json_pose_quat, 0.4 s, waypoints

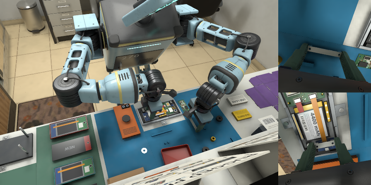R 439 -50 42, -1 0 -100, 100 3 -1, 41. L 531 134 15, 0 -1 -100, -100 -2 0, 70. Base. Camera 882 -269 770, -60 22 -77, 30 95 4
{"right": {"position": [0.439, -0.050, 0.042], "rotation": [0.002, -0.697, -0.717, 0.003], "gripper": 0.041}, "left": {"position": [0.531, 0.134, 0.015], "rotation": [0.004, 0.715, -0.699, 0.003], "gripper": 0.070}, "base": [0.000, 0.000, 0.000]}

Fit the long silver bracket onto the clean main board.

{"right": {"position": [0.440, -0.051, 0.031], "rotation": [0.000, -0.695, -0.719, 0.003], "gripper": 0.032}, "left": {"rotation": [0.006, 0.718, -0.696, 0.004], "gripper": 0.059}}
